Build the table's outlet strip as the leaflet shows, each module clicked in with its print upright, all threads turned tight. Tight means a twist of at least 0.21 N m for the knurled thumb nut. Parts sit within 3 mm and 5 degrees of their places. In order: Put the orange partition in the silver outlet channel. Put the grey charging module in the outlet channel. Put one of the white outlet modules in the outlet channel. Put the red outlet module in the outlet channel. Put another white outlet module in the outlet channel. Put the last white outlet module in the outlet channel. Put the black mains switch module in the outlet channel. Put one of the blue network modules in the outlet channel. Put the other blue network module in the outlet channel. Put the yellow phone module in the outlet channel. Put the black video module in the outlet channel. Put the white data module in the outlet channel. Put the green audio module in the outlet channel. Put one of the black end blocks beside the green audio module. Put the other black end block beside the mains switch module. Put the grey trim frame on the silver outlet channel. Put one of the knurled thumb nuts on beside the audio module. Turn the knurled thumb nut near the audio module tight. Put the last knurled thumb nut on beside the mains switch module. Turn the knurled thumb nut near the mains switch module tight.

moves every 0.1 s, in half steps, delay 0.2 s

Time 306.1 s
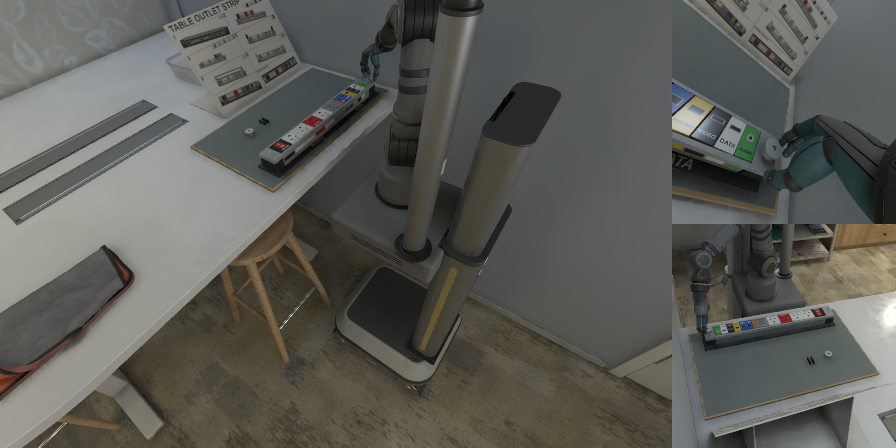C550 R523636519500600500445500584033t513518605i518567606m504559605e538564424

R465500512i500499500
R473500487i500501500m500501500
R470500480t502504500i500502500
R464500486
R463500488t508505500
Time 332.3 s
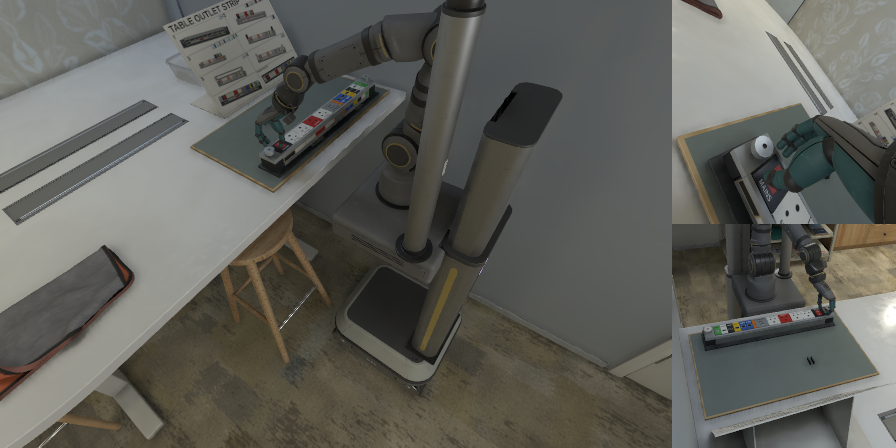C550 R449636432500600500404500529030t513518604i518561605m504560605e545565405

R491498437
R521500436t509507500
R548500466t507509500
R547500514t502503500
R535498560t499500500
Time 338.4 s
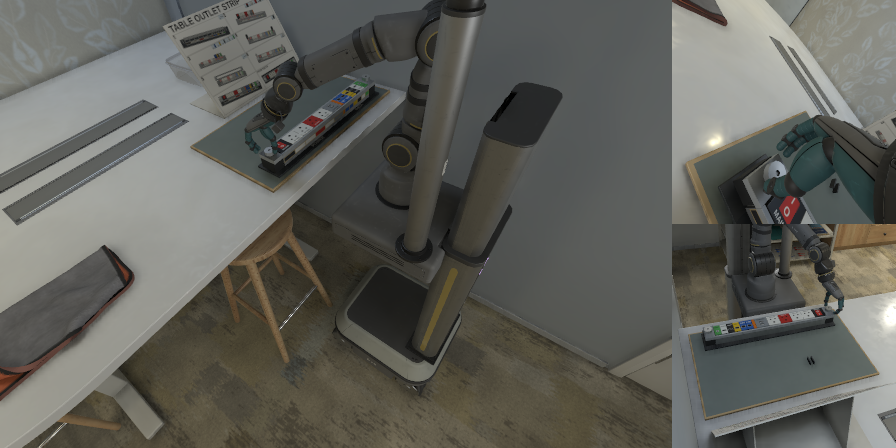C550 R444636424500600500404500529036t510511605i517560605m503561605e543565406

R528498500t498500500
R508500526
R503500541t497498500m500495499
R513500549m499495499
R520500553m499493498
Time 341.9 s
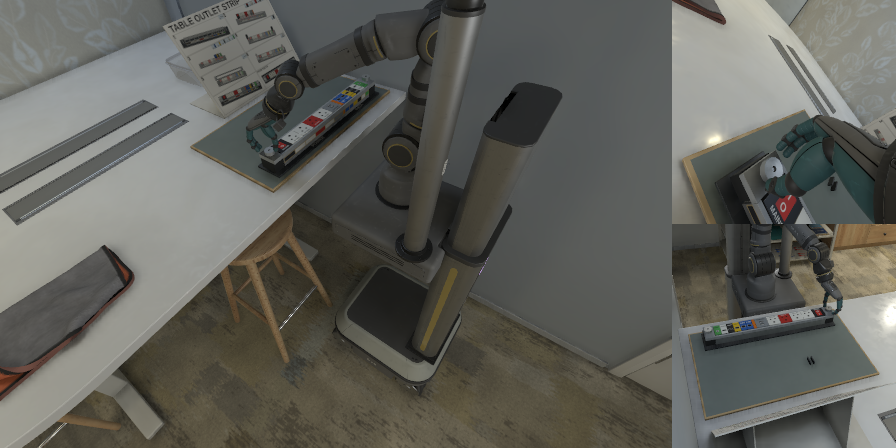C550 R445636426500600500404500529036t505512604i518560605m503560605e544565407

R493502500t507514499
Rt503509499
hold
Rt498499500
Rt496495501
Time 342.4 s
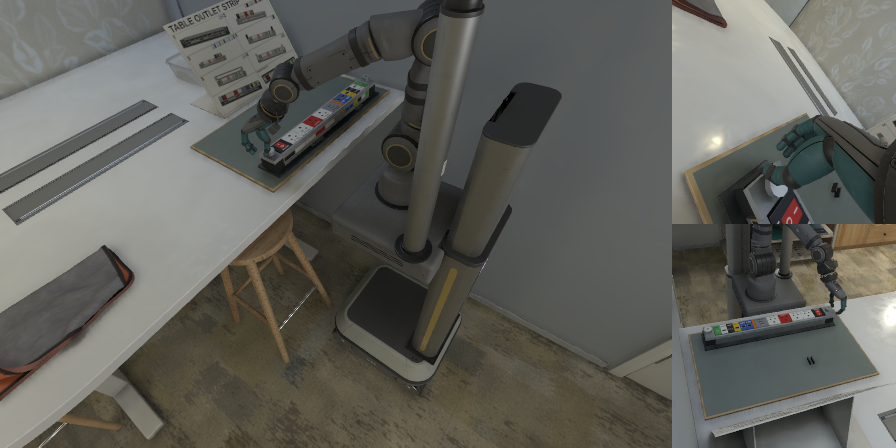C550 R443636424500600500404500529024t517523604i518560605m503560605e542564407

Rt496494501
Rt496494501
R502500504t496494500
Rt495493500
Rt495493500
Rt494492500
hold
Rt493492501
R521500496t493492501
R551500477t492491501
R562502474
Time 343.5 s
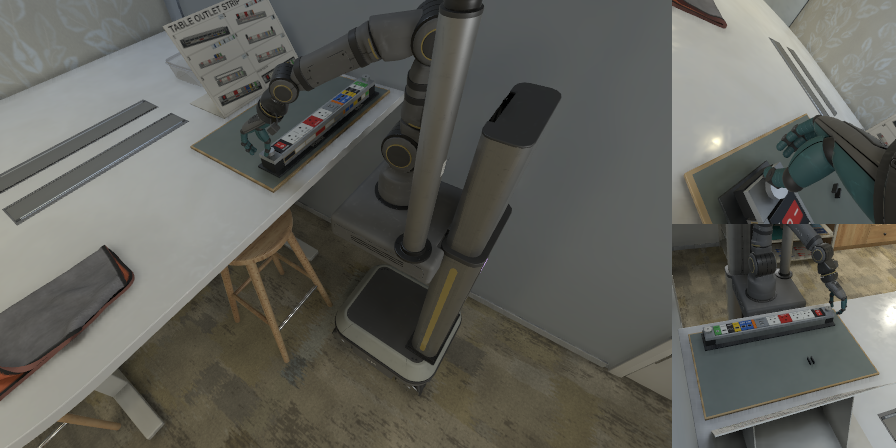C550 R442636423500600500404500529027t515520604i518560605m503560605e542564407

R542500488t499499500
R515500514t504504500
R506500534t505505500
R510500543m500493498
R516500549m499492498
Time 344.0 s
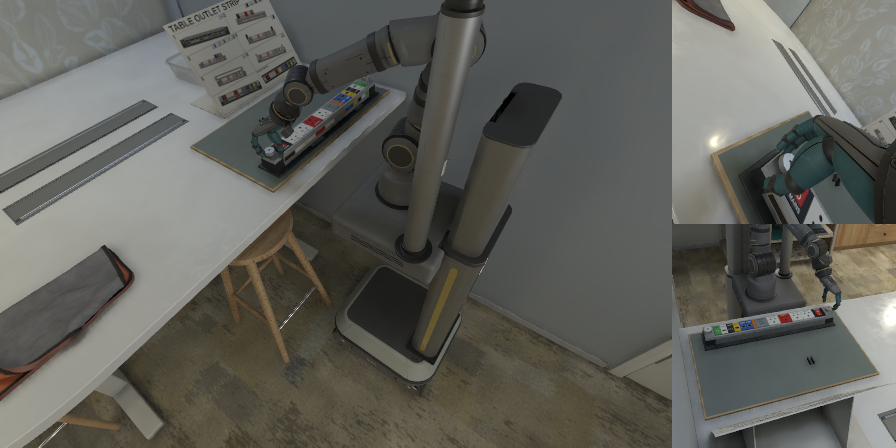C550 R450636421499600500404499529037t509514605i518560605m504566606e550566404

R521500547m499489498
R527500537t500501500i499496500m500490498
R516500528i498492500m500495499
R492500521i499490499m500502500
R471502506i500491499m500504501
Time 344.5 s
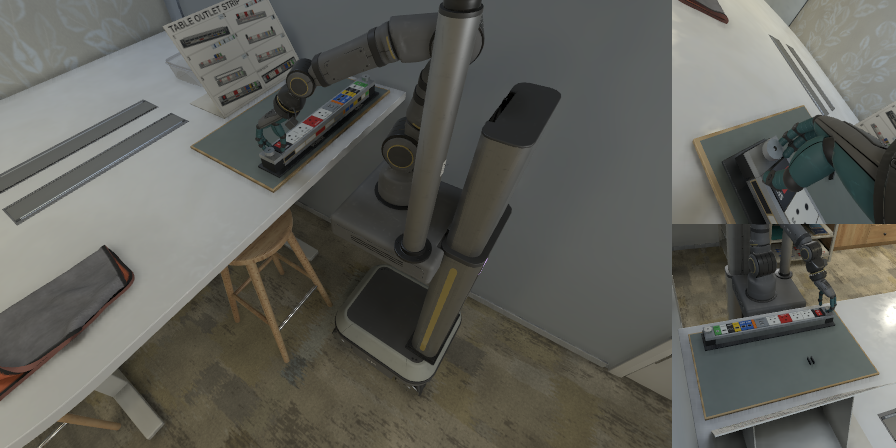C550 R452636428499600500404500529033t513517605i518568606m503558605e551566405

R464502481i500494499
R474502469i500501500
R487502474
Ri500503500
hold
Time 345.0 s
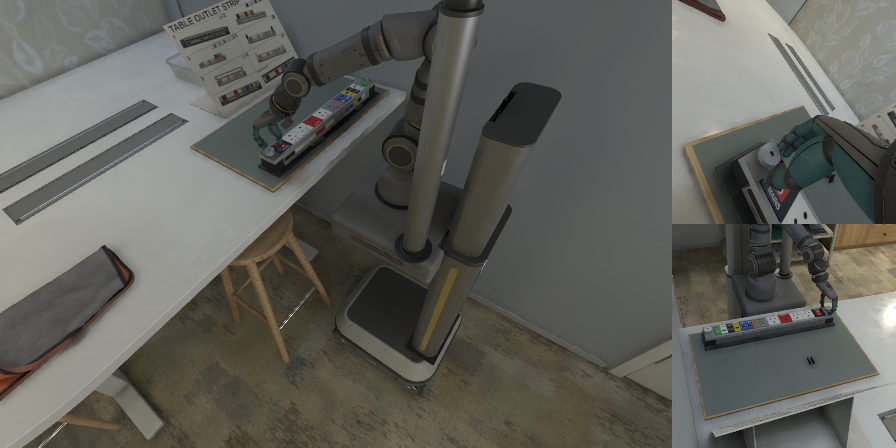C550 R449637428500600500404500529029t513518605i517558605m503560605e547565406

hold
Rt500505499i500498500m500497500
Rt500507499i500496500m500495500
Rt500506500m500495500
Rt500499500i500496500m500495500
Rt500501500i501500500m500499500
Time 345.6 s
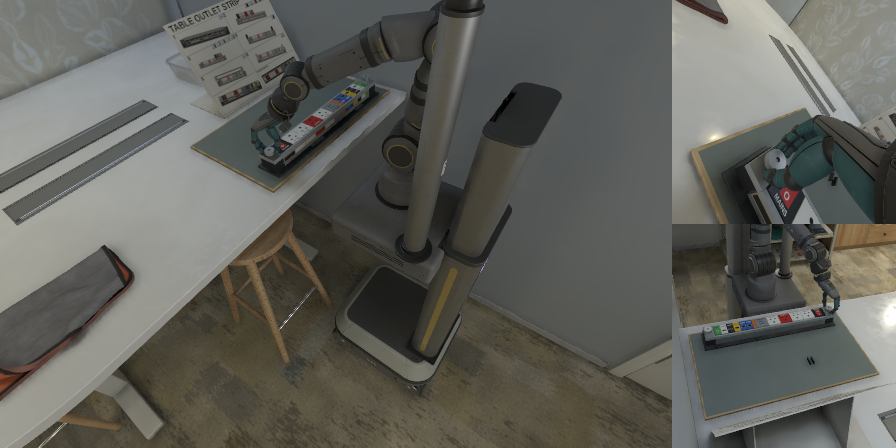C550 R448637426500600500404500529025t513521604i517559605m503558605e547565406

Rt501514496i500493498m500496498
Rt503527490i500485495m500493496
Rt504534484i499479492m500489495
R498498503500502500500t503532485
R498498503500510500500m501488496
R497498505500518500500
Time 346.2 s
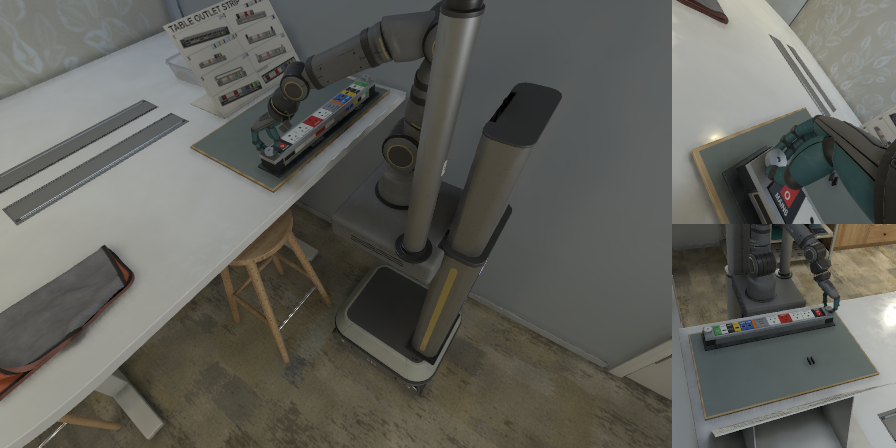C550 R448637426500600500404500529019t513524604i518556605m503555605e547565406

R497498505500524500500
R497498505500528500500m501488495
R499498506500528500500
R499498506500528500500
R499498506500528500500t506532485e492504474
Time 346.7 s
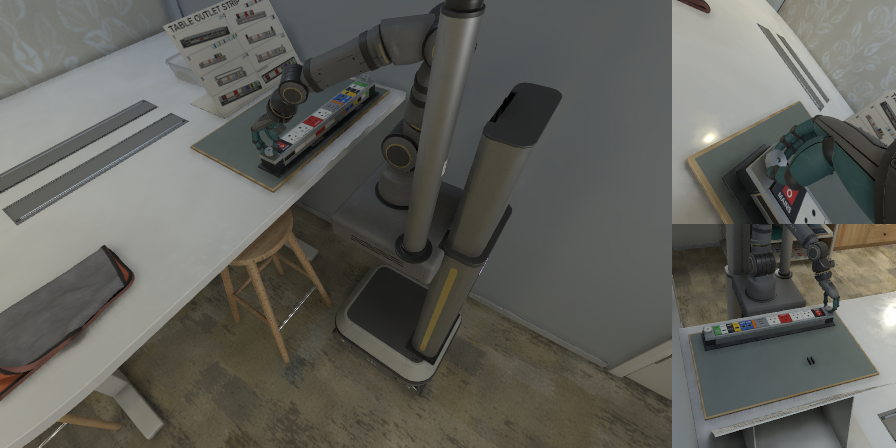C550 R448637426500600500409500541019t511524604i519555605m503555605e546565404

R499498506500530500500
R500498507500530500500
R500498507500530500500
R500498507500528500500t510532485
R500498507500530500500
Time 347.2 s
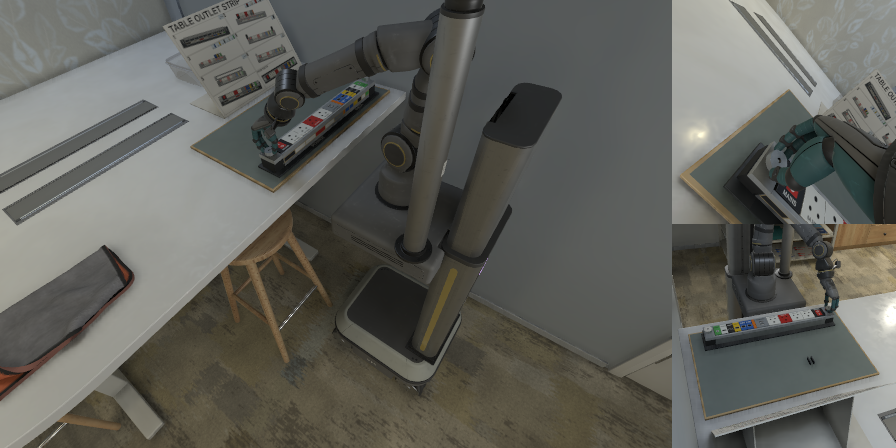C550 R448637426500600500419500558018t509524604i519555604m503555605e545566399

R500498507500530500500
R500498507500530500500
R502498508500530500500t511532485
R502498508500528500500
R502498508500524500500
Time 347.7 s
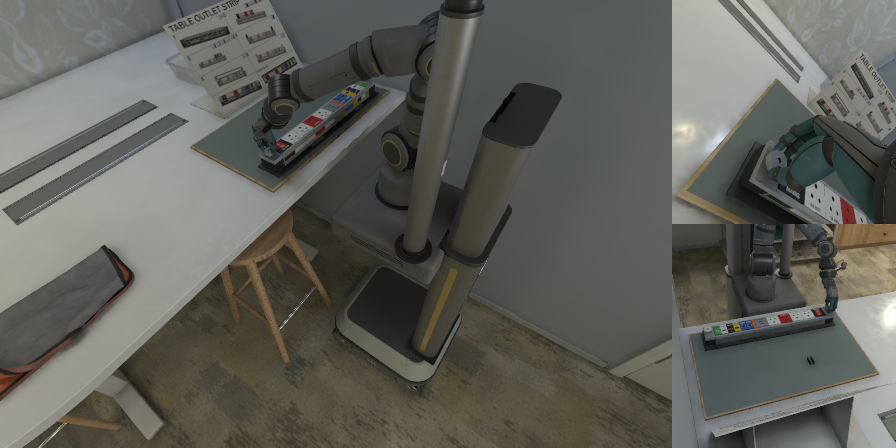C550 R448637426500600500432500573018t509524604i519555604m503555605e542567397

R502498508500518500500
R502498508500514500500t512532484i497481492
R500498504500512500500
R498498503500510500500
R498498503500512500500
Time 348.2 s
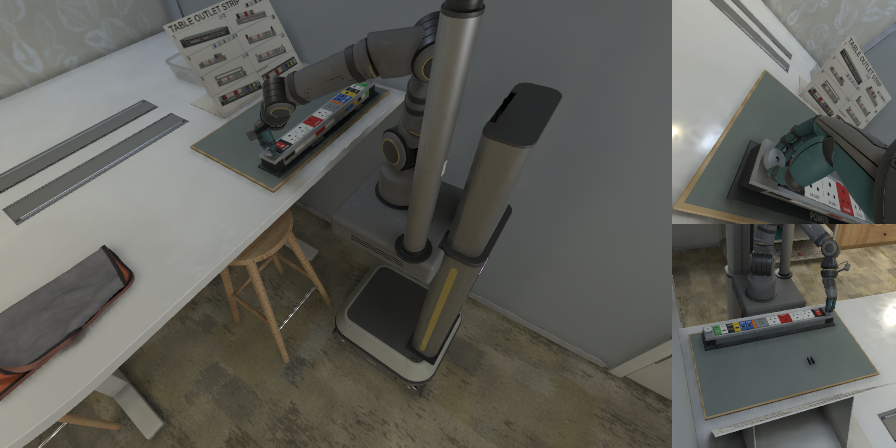C550 R448637426500600500442500582017t511524604i518555604m503553604e540567396

R498498503499516502500
R498498503500522500500
R498498503500528500500t512533484m500492496
R498498503500528500500
R498498503499524502500
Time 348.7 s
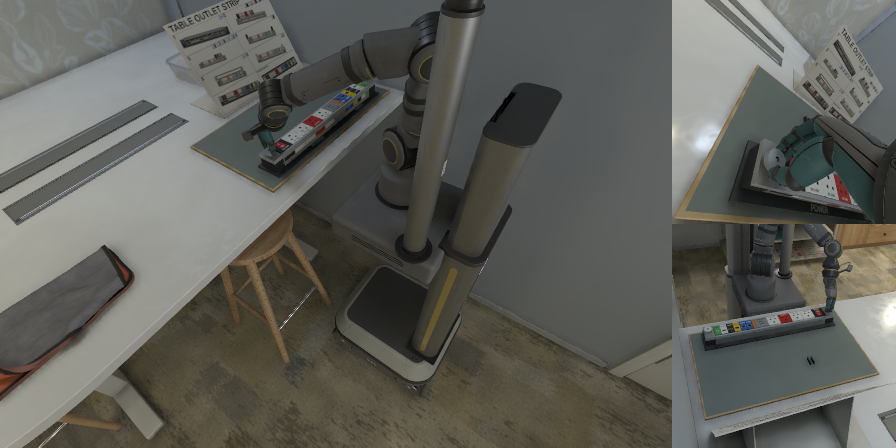C550 R448637426500600500451500587017t510524604i517555604m504553604e538567396

R498498503499518502500
R498498503500514500500
R498498503500512500500
R500498504500512500500t515533484m501492497
R500498504500512500500
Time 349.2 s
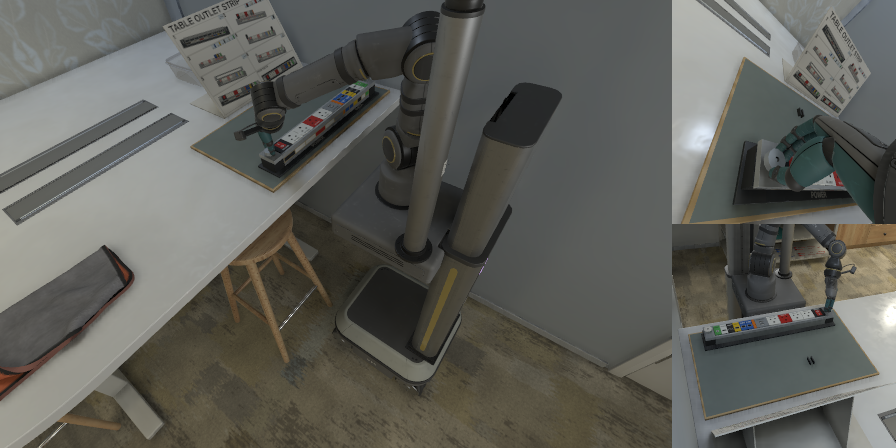C550 R448637426500600500463500593017t509524604i517555604m503553604e535567396

R498498503500512500500
R498498503500512500500
R498498503499510502500
R498498503500510500500
R498498503500512500500
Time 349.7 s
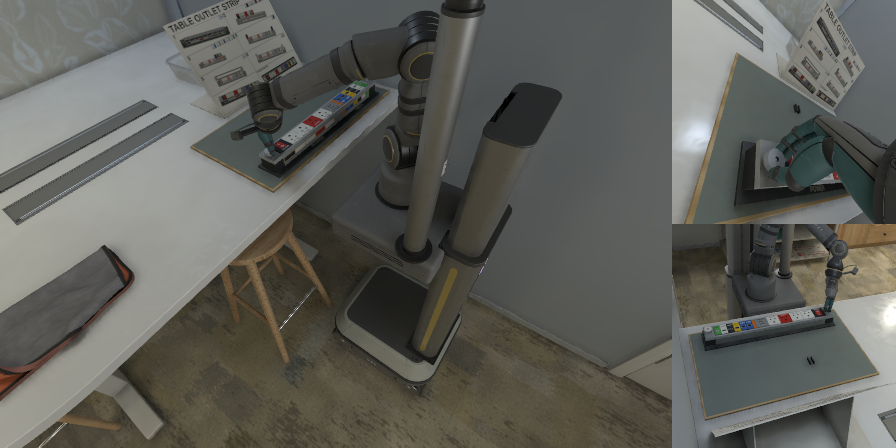C550 R448637426500600500470500595017t509524604i517555604m504553604e534566397

R498498503500512500500t516533483
R498498503499512502500
R498498503499512502500
R499500502500498500500
hold
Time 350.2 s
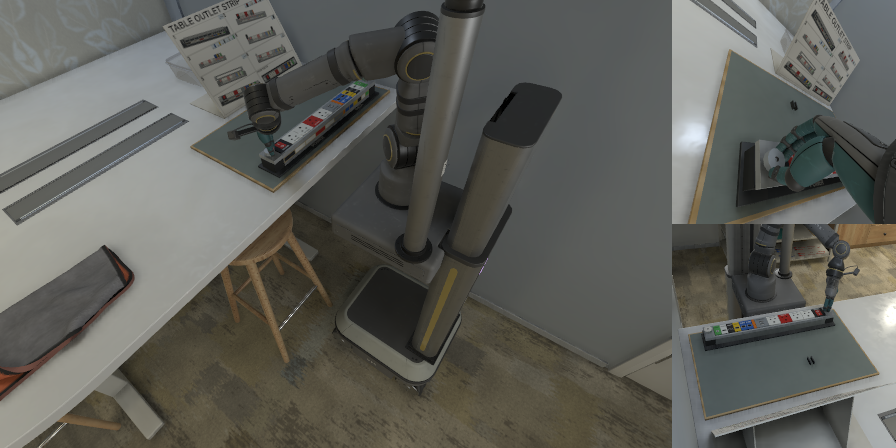C550 R448637426500600500476500597017t509524604i517555604m504553604e532567397

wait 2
R498500503t516533482
Rt510518494i499489497m500496498
Rt499500500i500499500m500499500
Rt500499500i500501500m500501500
R501500503500500500500t501499500i500502500m500502500
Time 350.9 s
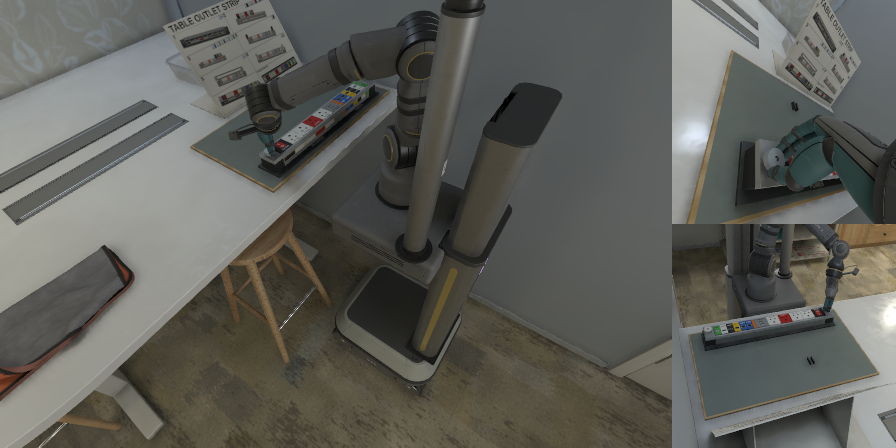C550 R449637426500600501473499596018t510524604i517556605m504553604e533566397

Rt502499500i500502500m500503500
Rt502498500i500503500m500503500
Rt502491500i500509500m500508500
Rt503492500
Rt502495500i500505500
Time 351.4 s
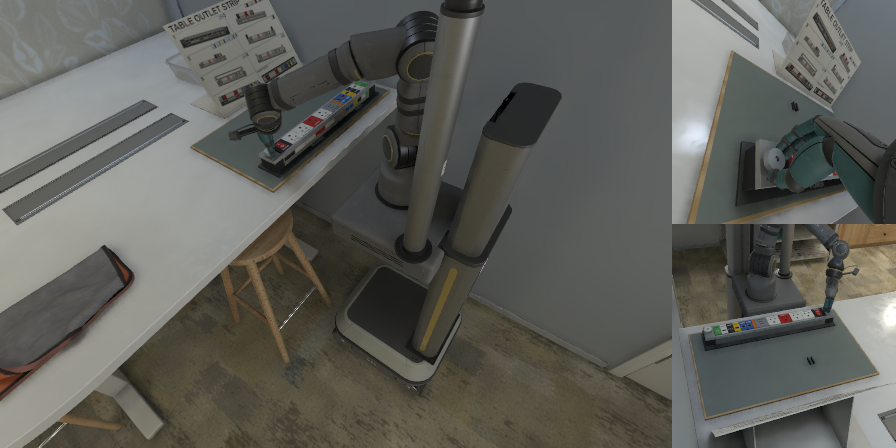C550 R449637426500600501473499596024t510521604i517559605m504556605e533567397

Ri500500501
Ri500497501m500501501
Ri500498500
hold
hold
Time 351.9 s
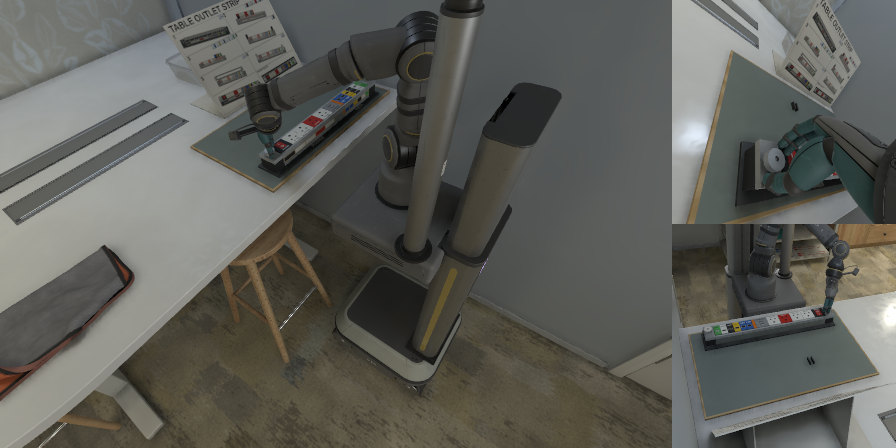C550 R449637426500600501473499596037t512514604i517564606m504563605e533567397

R501496503t501495501i500506500m500506500
R501490503t501489501i500511500m500512500
R501478503t501484500i500516500m500516500
R501464503t500488500
R506442506498498499500
R512420514498494499500
R534404534498482499500
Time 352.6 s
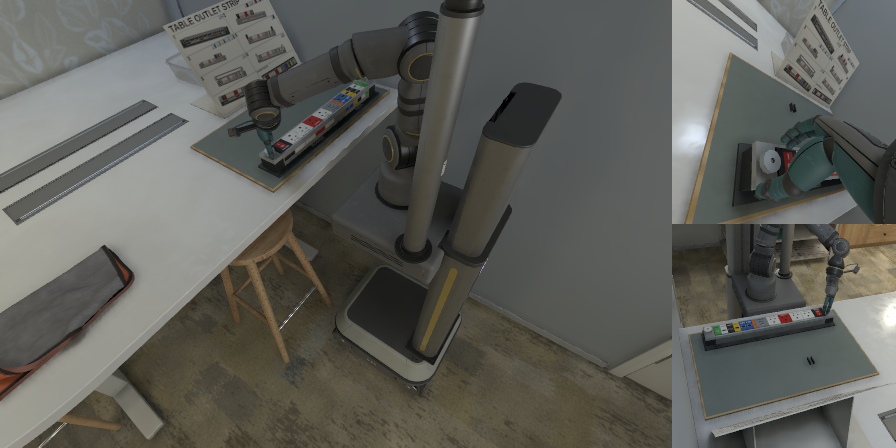C550 R449634426500600501473499596065t513501605i517579605m504578606e534567396

R554396550498470499500
R574396567500460500500
R580398573500456500500
R571416565500464500500
R551438548498474499500
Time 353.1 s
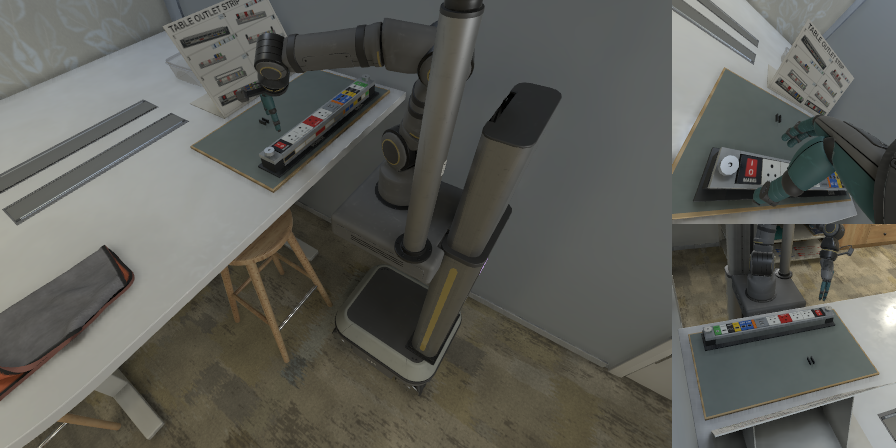C550 R456615433500600500460500592070t513498605i517581605m504580605e545569392

R528466528498486499500
R511484513
hold
hold
hold
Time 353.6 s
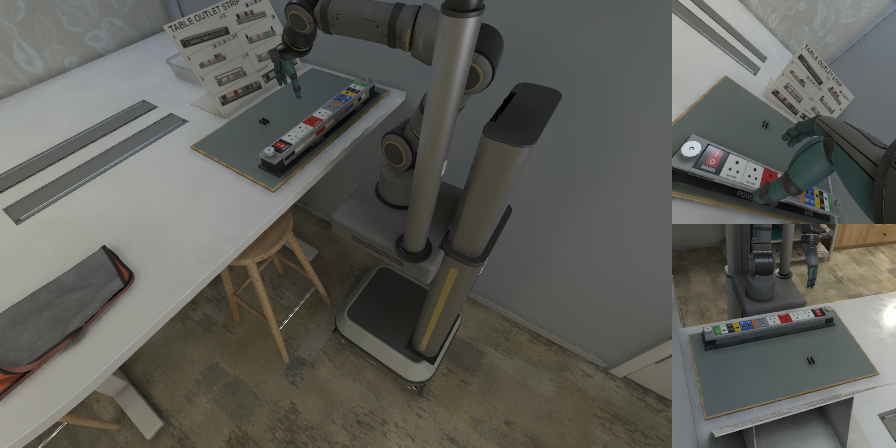C550 R466603442500600499444500583070t513498605i517581605m504580605e554571392

hold
hold
hold
hold
hold
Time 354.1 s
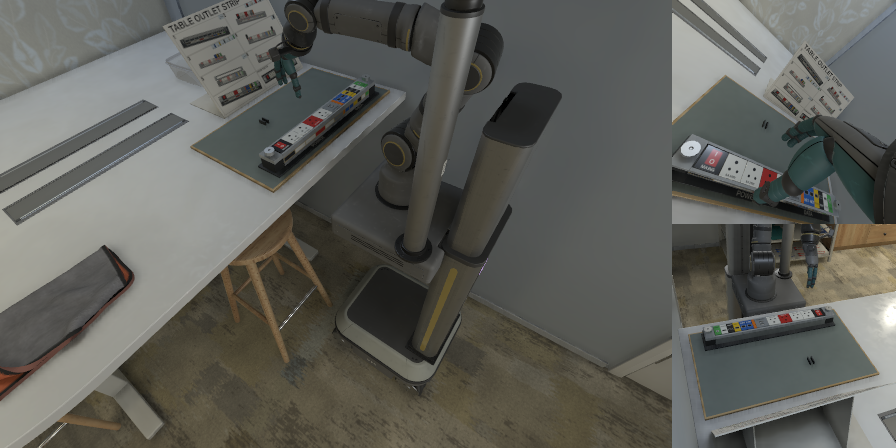C550 R466603442500600499444500583070t513498605i517581605m504580605e554570392

hold
hold
hold
hold
hold
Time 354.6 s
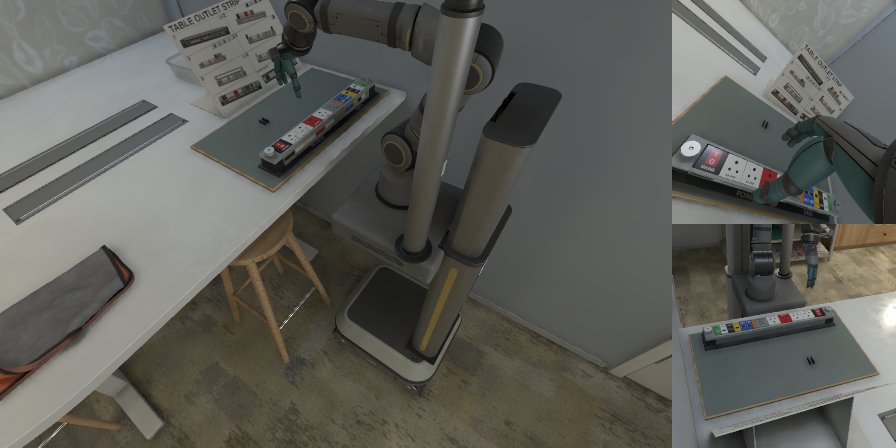C550 R466603442500600499444500583070t513498605i517581605m504580605e554570392

done
